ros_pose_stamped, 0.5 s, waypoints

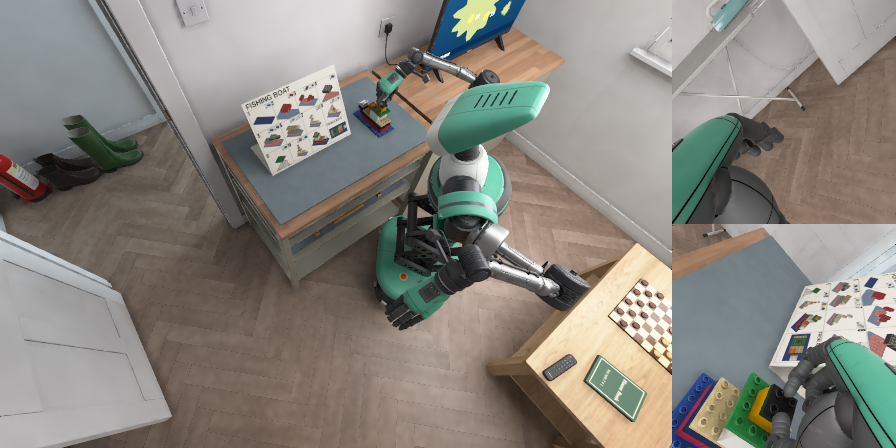R 366 -394 135, 17 0 -98, 65 75 11, 7, tips 17 31 107, 18 63 108, 6 45 63, -10 42 56, -22 41 51. L 245 500 265, 0 1 -100, -77 -64 0, 96, tips 15 12 123, 21 -106 124, 4 -106 125, -13 -107 122, -28 -104 102. Base. Camera 436 716 1054, 4 -46 -88, -99 -16 4
right_pose: {position: {x: 0.3660, y: -0.3938, z: 0.1352}, orientation: {x: 0.354, y: 0.931, z: 0.030, w: 0.082}}
right_gripper: {position: 0.0074}
right_thumb: {thumb_x: 0.0174, thumb_y: 0.0314, thumb_z: 0.1065}
right_index: {index_x: 0.0179, index_y: 0.0628, index_z: 0.1077}
right_middle: {middle_x: 0.0065, middle_y: 0.0449, middle_z: 0.0630}
right_ring: {ring_x: -0.0104, ring_y: 0.0420, ring_z: 0.0564}
right_little: {little_x: -0.0220, little_y: 0.0414, little_z: 0.0512}
left_pose: {position: {x: 0.2446, y: 0.5000, z: 0.2652}, orientation: {x: -0.905, y: 0.426, z: 0.002, w: 0.003}}
left_gripper: {position: 0.0960}
left_thumb: {thumb_x: 0.0151, thumb_y: 0.0120, thumb_z: 0.1231}
left_index: {index_x: 0.0211, index_y: -0.1057, index_z: 0.1242}
left_middle: {middle_x: 0.0040, middle_y: -0.1063, middle_z: 0.1253}
left_ring: {ring_x: -0.0125, ring_y: -0.1068, ring_z: 0.1216}
left_little: {little_x: -0.0281, little_y: -0.1044, little_z: 0.1022}
base: {forward: 0.0000, left: 0.0000, turn_left: 0.000}

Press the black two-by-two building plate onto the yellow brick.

right_pose: {position: {x: 0.3714, y: -0.3937, z: 0.1334}, orientation: {x: 0.355, y: 0.934, z: 0.009, w: 0.030}}
right_gripper: {position: 0.0000}
right_thumb: {thumb_x: 0.0183, thumb_y: 0.0420, thumb_z: 0.1010}
right_index: {index_x: 0.0199, index_y: 0.0519, index_z: 0.1023}
right_ring: {ring_x: -0.0106, ring_y: 0.0422, ring_z: 0.0562}
right_little: {little_x: -0.0213, little_y: 0.0415, little_z: 0.0517}
left_pose: {position: {x: 0.2445, y: 0.5002, z: 0.2652}, orientation: {x: -0.905, y: 0.426, z: 0.001, w: 0.004}}
base: {forward: 0.0002, left: 0.0000, turn_left: 0.001}
